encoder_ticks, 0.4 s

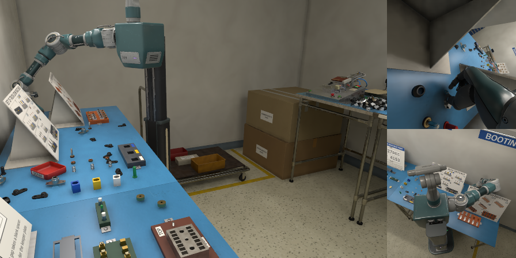R joints 82 68 -134 66 -22 62 22, 412 -426 925, 26 11 -96, -39 92 0, 5, tips 14 33 124, 16 63 126, 7 44 74, -10 40 66, -21 39 60. Torso joints 882. Base. Camera 1140 1158 1389, -77 -56 -30, -59 81 1
2979,2817,524,2797,1799,2756,2301,5,14,33,124,16,63,126,7,44,74,-10,40,66,-21,39,60,882,0,0,2048

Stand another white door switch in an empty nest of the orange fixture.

2958,2811,540,2785,1802,2758,2297,8,15,30,125,16,63,126,7,44,74,-10,40,67,-21,39,60,881,0,0,2048
